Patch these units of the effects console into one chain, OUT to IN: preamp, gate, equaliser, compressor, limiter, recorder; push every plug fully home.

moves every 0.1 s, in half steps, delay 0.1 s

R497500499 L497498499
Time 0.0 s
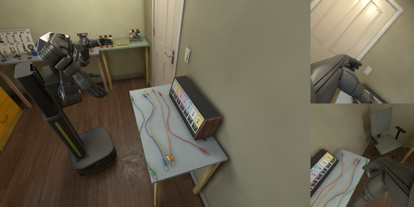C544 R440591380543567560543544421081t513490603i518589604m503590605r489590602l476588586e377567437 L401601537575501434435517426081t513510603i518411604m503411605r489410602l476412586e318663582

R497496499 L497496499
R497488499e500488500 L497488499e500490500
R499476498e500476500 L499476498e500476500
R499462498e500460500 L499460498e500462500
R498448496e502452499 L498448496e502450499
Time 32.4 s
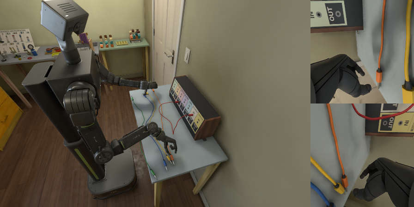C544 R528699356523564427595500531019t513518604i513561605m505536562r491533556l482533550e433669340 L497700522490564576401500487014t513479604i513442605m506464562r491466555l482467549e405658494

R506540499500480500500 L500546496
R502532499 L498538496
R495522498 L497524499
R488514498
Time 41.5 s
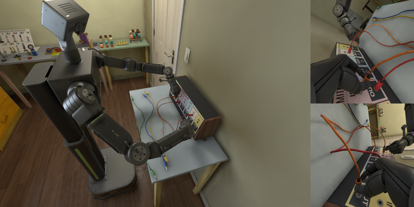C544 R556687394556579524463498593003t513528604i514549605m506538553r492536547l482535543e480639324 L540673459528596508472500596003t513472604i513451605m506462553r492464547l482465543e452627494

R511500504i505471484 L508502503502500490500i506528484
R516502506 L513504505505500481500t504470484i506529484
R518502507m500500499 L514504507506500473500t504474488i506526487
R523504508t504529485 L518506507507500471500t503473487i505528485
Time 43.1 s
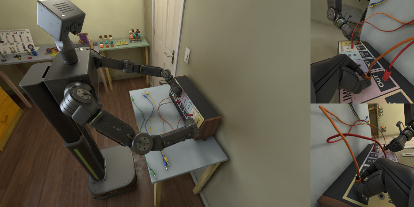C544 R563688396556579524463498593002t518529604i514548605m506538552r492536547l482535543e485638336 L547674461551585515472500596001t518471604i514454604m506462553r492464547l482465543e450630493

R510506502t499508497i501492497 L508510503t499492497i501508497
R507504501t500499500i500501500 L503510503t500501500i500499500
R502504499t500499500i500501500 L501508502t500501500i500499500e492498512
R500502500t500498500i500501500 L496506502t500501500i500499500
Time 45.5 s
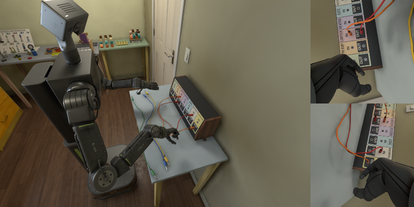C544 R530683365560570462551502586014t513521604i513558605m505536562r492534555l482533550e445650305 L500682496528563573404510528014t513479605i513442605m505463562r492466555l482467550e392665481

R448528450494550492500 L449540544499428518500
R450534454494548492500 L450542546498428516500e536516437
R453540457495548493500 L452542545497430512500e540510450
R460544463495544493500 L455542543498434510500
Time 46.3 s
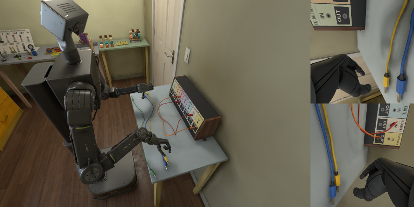C544 R518695352542565436584500555014t513521604i513558605m505536562r492534555l482533550e426661316 L484695509471565571407500462014t513479605i513442605m505463562r492466555l482467550e401669465

R492524497 L483524512
hold
hold
hold
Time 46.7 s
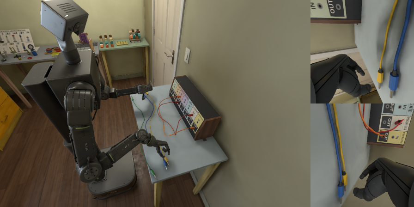C544 R517698352541564435584500554014t513521604i513558605m505536562r492534555l482533550e425661317 L482698511469564570409500459014t513479605i513442605m505463562r492466555l482467550e400669465

hold
L498500501
hold
R501502502500498500500t500497500i500503500 L498504501
R505506507500496500500 L500512500
R508518509500492500500 L499526498
R511532510501488502500 L499542498500502500500
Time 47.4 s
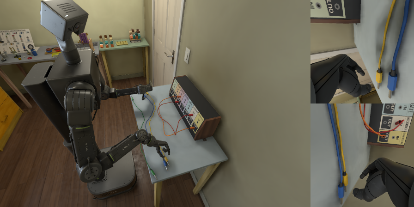C544 R518699352542564436584500555018t513519604i513561605m505536563r492534555l482533550e426661317 L482699511469564570409500459014t513479605i513442605m505463562r492466555l482467550e400669465

R508538509501488502500 L497550499
R505534507502490499500e509498496 L498544501
R499526503 L498532501
R493516499
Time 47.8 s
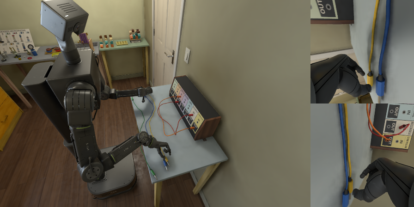C544 R520704354546564438580500559018t513518604i513561605m505536563r492534555l482533550e427661317 L482707511469564570408500460014t513479605i513442605m505463562r492466555l482467550e400669464

R487512495500500500500
R486510493
R486512493t500499501
R489512494
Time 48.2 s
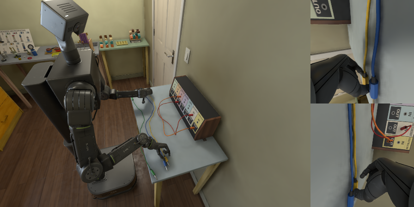C544 R518706353546564439580500560016t511521603i513561605m505536563r492534555l482533550e425661317 L482708511469564570408500460014t513479605i513442605m505463562r492466555l482467550e400669464

R491510495t503496502 L499498498
Rt505493502
Rt507492502
Rt509490502
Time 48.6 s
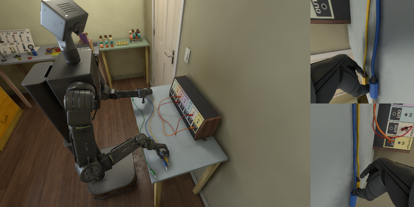C544 R517707353546564438580500560013t508524603i513561605m505536563r492534555l482533550e425661317 L482708511469564570408500460014t513479605i513442605m505463562r492466555l482467550e400669464

Rt510489502
Rt511488502
Rt512487502
Rt513486502
Rt514486502
Rt514485501 L500498496
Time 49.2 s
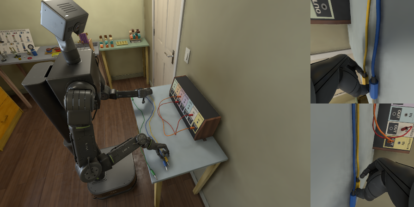C544 R517707353546564438580500560014t509523604i513561605m505536563r492534555l482533550e425661317 L482708511469564570408500460014t513479605i513442605m505463562r492466555l482467550e400669464

Rt515484501
Rt509491500
Rt506497500
Rt504499500
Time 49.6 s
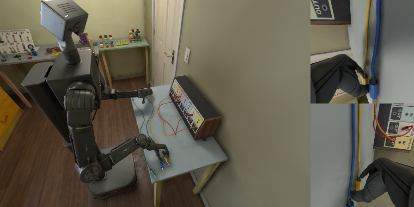C544 R517708353546564438580500560025t517511605i513561605m505536563r492534555l482533550e425661317 L483708510469564570408500460014t513479605i513442605m505463562r492466555l482467550e400669464

Rt504500500
Rt503501500
Rt502503500
Rt501504500
Rt501505500
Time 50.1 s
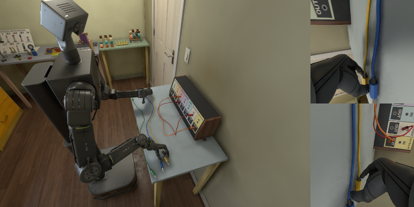C544 R517708353546564438580500560024t516512605i513561605m505536563r492534555l482533550e425661317 L483708510469564570408500460014t513479605i513442605m505463562r492466555l482467550e400669464

Rt501505500
Rt500502500 Lt500499500
Rt498506500i499496500 Lt500495500i500505500
hold
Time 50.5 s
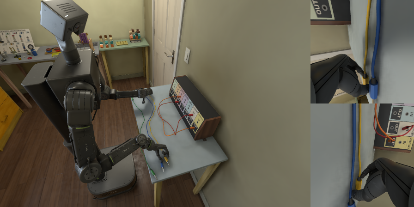C544 R517708353546564439580500560021t514515605i513561605m505536563r492534555l482533550e425661317 L483708510469564570408500460013t513479605i513442605m505463562r492466555l482467550e400669464

Rt499506500i500495500 Lt500495500i500505500
Rt500506500i500495500 Lt500495500i500505500
Rt500506500i500495500 Lt500496500i500505500
Rt500506500i500495500 Lt500495500i501505500
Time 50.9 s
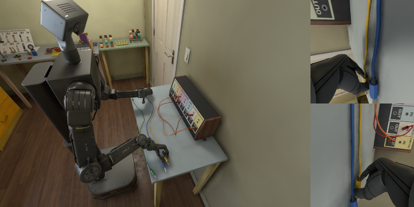C544 R517708353546564439580500560012t512522605i513555605m505536563r492534555l482533550e425661317 L483708510469564570408500460005t513473605i513448606m505463562r492466555l482467550e400669464

Rt501506500i501495500 Lt500496499i500504499
Rt501506500i501495500 Lt501491497i502509497m500500498r500500499l500499498
Lt501487495i502514495m501500497r500500497l501500498
Rt502508498i501493498m500500499 Lt501487495i502513495l501500498
